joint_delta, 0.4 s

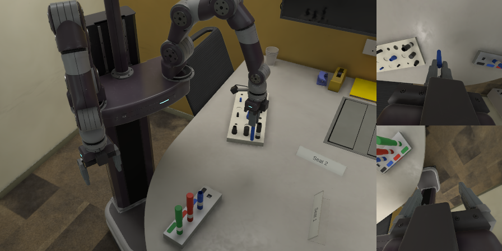R joints 15 4 27 118 0 30 -14, 342 -263 318, 0 0 -100, 0 -100 0, 94. L joints 30 16 38 103 -2 23 -5, 346 359 241, 0 2 -100, 39 -92 -2, 13. Torso joints 809. Base. Camera 1148 -443 1184, -64 40 -65, 54 84 -1

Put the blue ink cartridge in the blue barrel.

R501500500500502500498500 L322511492486515512608487 B500500500
